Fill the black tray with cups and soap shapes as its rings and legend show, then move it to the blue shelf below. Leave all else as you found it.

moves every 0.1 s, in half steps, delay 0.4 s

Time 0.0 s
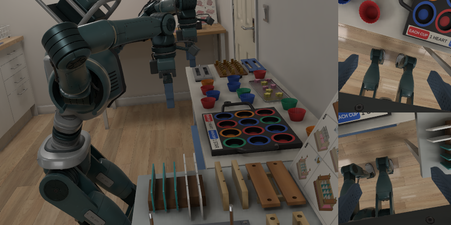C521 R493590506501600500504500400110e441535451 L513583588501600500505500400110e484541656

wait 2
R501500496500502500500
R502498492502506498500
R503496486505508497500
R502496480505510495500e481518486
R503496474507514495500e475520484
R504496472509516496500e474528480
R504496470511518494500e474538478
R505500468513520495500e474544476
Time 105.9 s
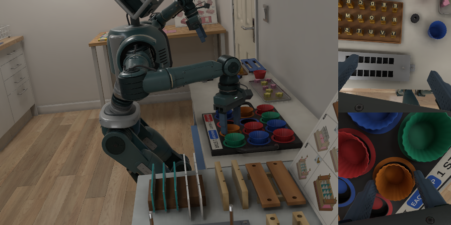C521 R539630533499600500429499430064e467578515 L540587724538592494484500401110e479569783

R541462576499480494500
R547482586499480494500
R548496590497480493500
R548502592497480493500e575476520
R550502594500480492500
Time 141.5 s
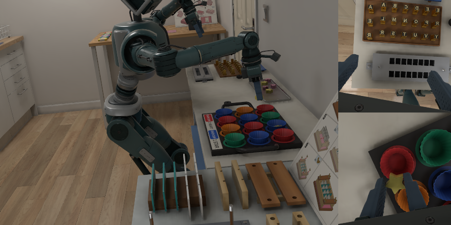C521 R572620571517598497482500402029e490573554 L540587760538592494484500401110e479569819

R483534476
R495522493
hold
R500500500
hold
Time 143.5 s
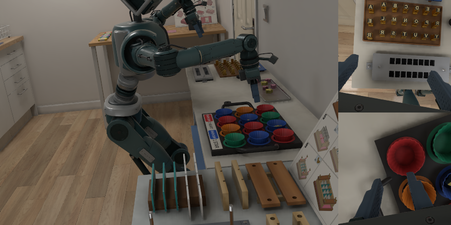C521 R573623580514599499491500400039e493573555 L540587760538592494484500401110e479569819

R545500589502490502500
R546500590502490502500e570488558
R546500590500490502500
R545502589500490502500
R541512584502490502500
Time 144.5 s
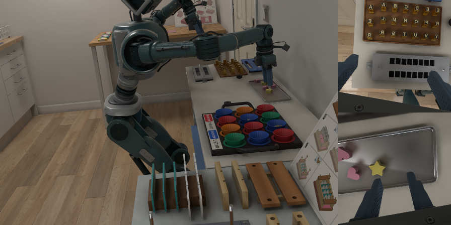C521 R597624628509600501510500401039e530569583 L540587760538592494484500401110e479569819

hold
hold
R497508497500500498497
R495518497500498498500
R495526497500498500497
R498526500500500500497
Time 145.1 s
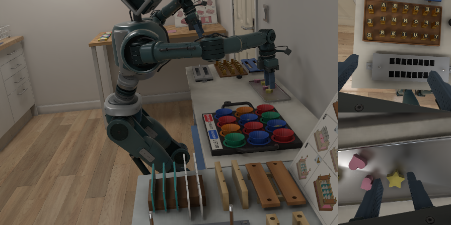C521 R600630635508600501513500401039e535572590 L540587760538592494484500401110e479569819

R500516500500500500497
R500504500500500500497
R500500500500500500497
R500500500500500500497
hold
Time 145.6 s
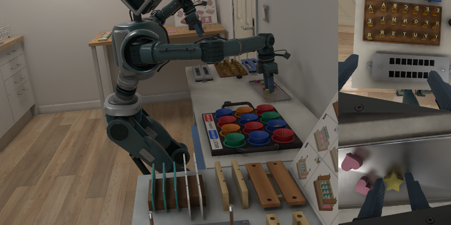C521 R599635634509600501514500401033e534575589 L540587760538592494484500401110e479569819

R500500500500500500497
hold
R500496500
R500474498
R497450493
R489434473500508500500
R480436449500514500500
R474456421500518500500
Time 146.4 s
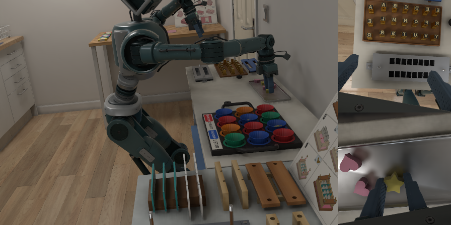C521 R599635634509600501514500401029e534575589 L540587760538592494484500401110e479569819

R469478406500518500500
R465494396500518500500e442496437
R465498396500518502500e441498442
R465500396500518502500e441502449
R465502396500518500500
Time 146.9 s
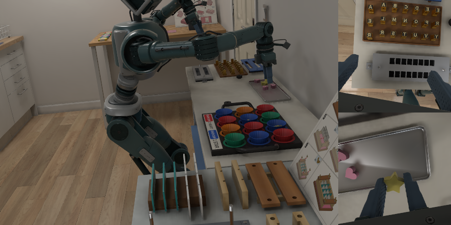C521 R594621621510600500503500400029e528569581 L540587760538592494484500401110e479569819

R465502396500518500500
R465500396500518500500
R465500396500518500500
R465500396500520500500
R465500396500520502500
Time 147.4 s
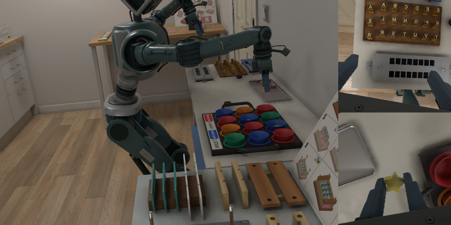C521 R585620593509600499486501401029e512569565 L540587760538592494484500401110e479569819

R465500396500518502500
R467502397500518500500
R465502396498518500500
R465500396498518500500
R465500396500520500500
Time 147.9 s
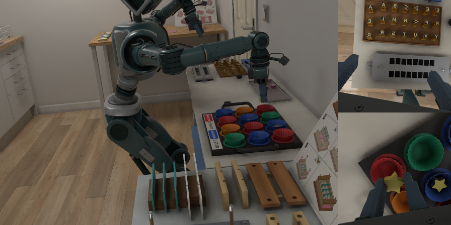C521 R575620564509600498469501405029e498572557 L540587760538592494484500401110e479569819

R467500397500520500500
R467502397500518500500e494496499
R468510401500518500500e498494502
R470520410498516500500
R480532439498512500500
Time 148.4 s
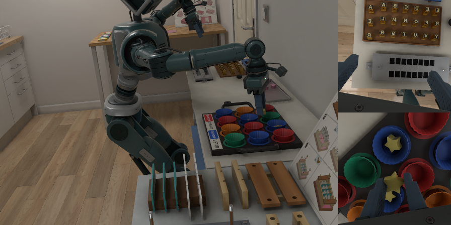C521 R565621536508600497452501412029e489574554 L540587760538592494484500401110e479569819

R490538469
R498526489498502500500
R500508498
hold
hold
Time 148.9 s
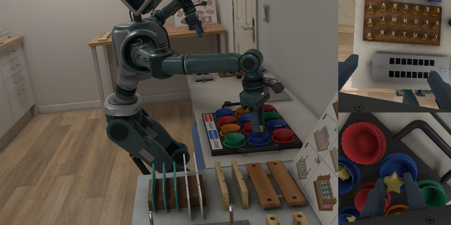C521 R558626514508600496441501419029e489574554 L540587760538592494484500401110e479569819

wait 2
R500496500500500500506
R502492502
R505482515
R509476533500498502500
R517480557502492502500
